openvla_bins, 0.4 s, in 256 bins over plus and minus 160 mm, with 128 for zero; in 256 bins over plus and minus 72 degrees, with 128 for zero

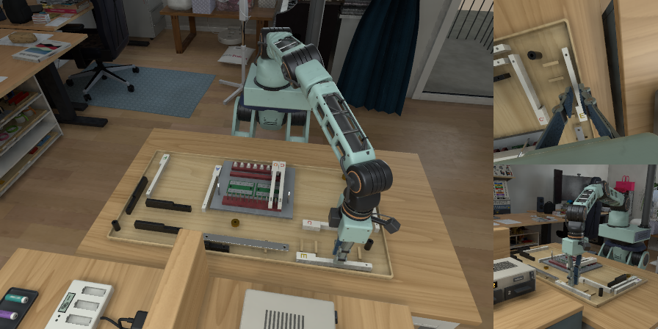R 240 233 808, -1 73 68, -13 67 -73, 16. Base. Camera 779, 0 -74 -68

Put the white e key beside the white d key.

127 131 131 128 128 128 44 128 128 128
